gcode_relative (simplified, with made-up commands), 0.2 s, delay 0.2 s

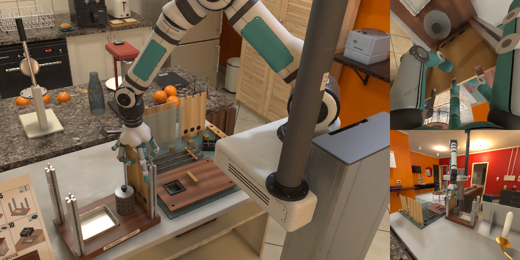R 456 300 217, 0 -8 -100, 11 -99 8, 24, tips 0 -20 132, 106 -34 136, 12 16 133, -12 16 133, -109 -36 132. Base. Camera -428 679 935, 70 -47 -53, -53 -84 5

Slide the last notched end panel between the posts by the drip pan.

G91 G1 X-0.4 Y-0.1 Z12.8 A0.0 B0.0 C0.0 S24.3
